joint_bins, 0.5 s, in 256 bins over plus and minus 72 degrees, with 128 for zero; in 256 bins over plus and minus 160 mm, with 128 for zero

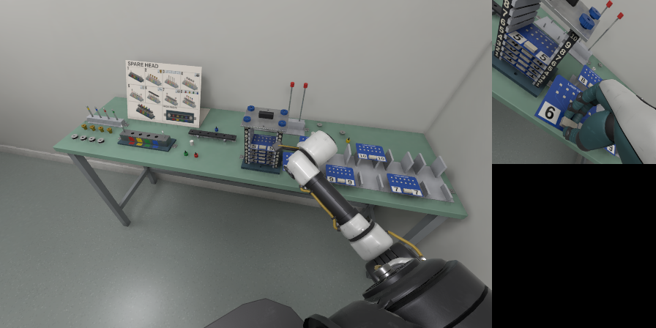R joints 4 38 108 11 -80 46, 454 -461 149, 4 -3 -100, 80 -60 5, 9, tips 15 35 125, 24 59 126, 7 59 125, -10 43 56, -22 42 51. Torso joints 413. Base. Head -28 45. Camera 65 -45 713, 62 -33 -71, -47 -88 0

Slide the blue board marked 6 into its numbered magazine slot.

147 88 118 93 119 113 0 128 128 128 128 128 128 128 128 128 128 128 128 128 128 128 128 128 128 128 128 128
